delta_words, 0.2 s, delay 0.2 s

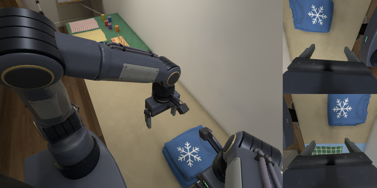R 186 515 115, -2 100 5, 87 0 49, 100. L 67 515 326, 3 100 -5, -87 0 -49, 100. Base. Camera 1559, -1 75 66, 100 2 0

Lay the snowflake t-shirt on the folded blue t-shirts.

R left 16 up 8 near 17 tipaway 0 L left 23 up 8 near 4 tipaway 1 tipleft 1
